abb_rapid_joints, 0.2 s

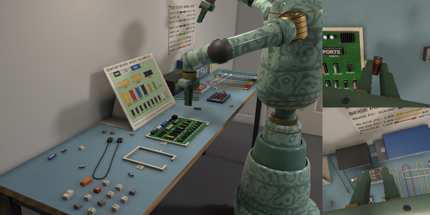R joints 138 66 -109 110 -125 108 -158, 487 -370 416, 40 -12 -91, -27 -96 1, 22. L joints 82 36 -99 97 101 -88 62, 468 161 78, 1 -1 -100, -47 -88 0, 14. Torso joints 344. Base. Camera 275 1586 574, 21 -92 -34, -97 -22 0
T_ROB_R: MoveAbsJ [137.6,66.5,-109.2,110.3,-124.8,108.3,-158.2], vmax, fine, tool0;
T_ROB_R: g_MoveTo 22.0;
T_ROB_L: MoveAbsJ [81.8,35.6,-98.8,97.3,100.7,-87.8,62.2], vmax, fine, tool0;
T_ROB_L: g_MoveTo 13.9;
Set_torso [343.7];
Set_base [0.0,0.0,0.0];

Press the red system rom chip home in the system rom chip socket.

T_ROB_R: MoveAbsJ [137.7,66.4,-109.3,110.4,-124.9,108.4,-158.2], vmax, fine, tool0;
T_ROB_R: g_MoveTo 21.4;
T_ROB_L: MoveAbsJ [81.2,44.1,-97.6,96.8,101.4,-86.6,55.8], vmax, fine, tool0;
T_ROB_L: g_MoveTo 0.0;
Set_base [0.0,-0.1,0.0];
